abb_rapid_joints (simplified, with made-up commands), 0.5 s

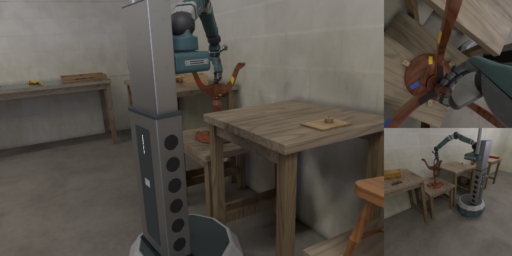R joints -40 60 68 52 150, 557 420 951, 20 57 -80, -27 -75 -60, 21, tips 15 30 124, 24 63 125, 6 69 125. Torso joints 754. Base. Camera -637 -1131 1154, 52 81 -26, 83 -55 -6
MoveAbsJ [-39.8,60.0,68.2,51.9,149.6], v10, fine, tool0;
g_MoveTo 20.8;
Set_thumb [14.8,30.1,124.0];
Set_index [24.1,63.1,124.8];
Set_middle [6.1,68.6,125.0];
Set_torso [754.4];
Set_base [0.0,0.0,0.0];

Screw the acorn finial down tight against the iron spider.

MoveAbsJ [-41.2,60.3,67.7,52.4,168.9], v20, fine, tool0;
g_MoveTo 6.2;
Set_thumb [16.9,44.6,119.3];
Set_index [23.3,57.2,123.0];
Set_middle [6.3,62.1,123.8];
Set_base [0.1,0.0,0.0];
